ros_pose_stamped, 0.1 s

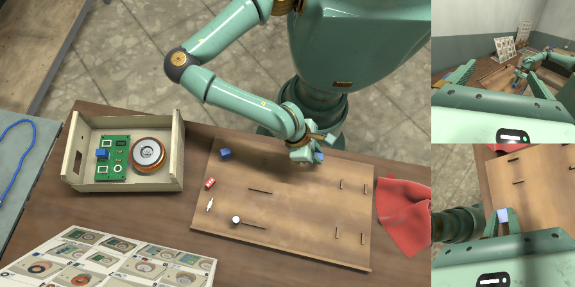R 417 -92 58, 8 58 -81, 99 -15 -1, 20. L 404 242 404, 49 -86 -13, -87 -48 -6, 110. Camera 755 -316 892, -39 -8 -92, -9 99 -4
right_pose: {position: {x: 0.4175, y: -0.0923, z: 0.0581}, orientation: {x: -0.722, y: -0.621, z: -0.227, w: 0.204}}
right_gripper: {position: 0.0198}
left_pose: {position: {x: 0.4038, y: 0.2423, z: 0.4035}, orientation: {x: 0.637, y: -0.400, z: 0.579, w: 0.316}}
left_gripper: {position: 0.1100}

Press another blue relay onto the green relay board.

right_pose: {position: {x: 0.4196, y: -0.1101, z: 0.0861}, orientation: {x: -0.751, y: -0.595, z: -0.208, w: 0.197}}
right_gripper: {position: 0.0000}
left_pose: {position: {x: 0.4035, y: 0.2424, z: 0.4036}, orientation: {x: 0.637, y: -0.400, z: 0.579, w: 0.316}}
